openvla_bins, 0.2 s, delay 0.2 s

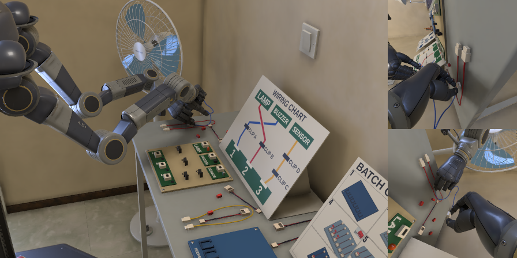R 37 -64 1570, 65 54 53, -29 -46 84, 4, tips 15 33 124, 16 59 126, 7 45 64, -10 42 58, -22 41 52. L -8 -31 1704, 77 49 40, -15 -48 86, 0, tips 15 -38 125, 16 -56 126, 6 -44 75, -10 -40 66, -21 -39 59. Base. Camera 814, 1 -88 -48

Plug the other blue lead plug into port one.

128 128 128 128 128 128 0 128 128 128 128 128 128 128 128 129 128 128 128 128 128 128 121 129 127 128 128 128 0 128 128 128 128 128 128 128 128 128 128 128 128 128 128 128 128 128 128
